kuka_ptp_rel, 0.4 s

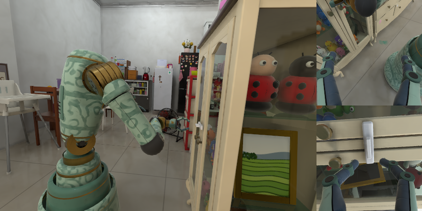R joints 37 25 -55 100 -55 -99 84, 480 -190 758, 71 -71 0, 0 0 100, 28, tips 0 -20 97, 0 19 97. L joints 27 49 -17 113 106 -77 20, 362 120 778, -3 -86 -51, -98 12 -14, 83, tips 0 50 96, 0 -49 97. Torso joints 214. Camera -98 -650 978, 62 77 -17, 78 -62 4

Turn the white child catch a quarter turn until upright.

R: PTP_REL {A1 0.23, A2 -0.04, A3 0.17, A4 -0.60, A5 0.23, A6 0.29, A7 -0.05}
R: GRIP(21.5)
R: SET_thumb({thumb_x 0.0, thumb_y 5.1, thumb_z 0.0})
R: SET_index({index_x 0.0, index_y -5.3, index_z -0.1})
